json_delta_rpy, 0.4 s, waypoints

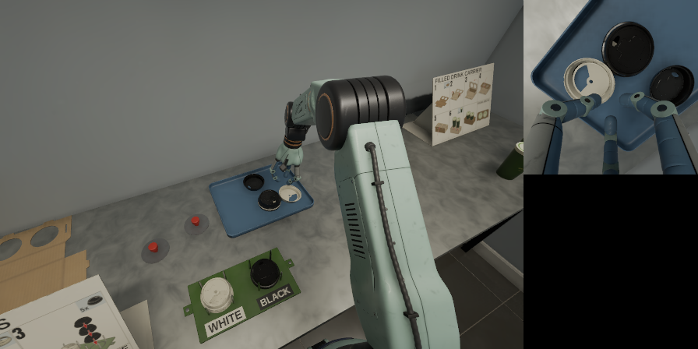R 546 -149 70, -2 12 -99, 97 26 1, 29, tips 0 -23 146, 19 11 147, -19 11 147. Base. Camera 46 175 685, 64 -30 -71, -42 -91 0

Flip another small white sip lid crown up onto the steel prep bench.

{"arm": {"position": {"x": 0.4, "y": -0.5, "z": -1.8}, "rotation": {"roll": -0.3, "pitch": -0.5, "yaw": -0.4}, "grip": 0.12, "thumb": {"thumb_x": 0.0, "thumb_y": 4.9, "thumb_z": -1.5}, "index": {"index_x": -6.7, "index_y": -3.6, "index_z": -3.0}, "middle": {"middle_x": 6.5, "middle_y": -3.5, "middle_z": -3.1}}, "base": {"forward": 0.1, "left": 0.0, "turn_left": 0.0}}
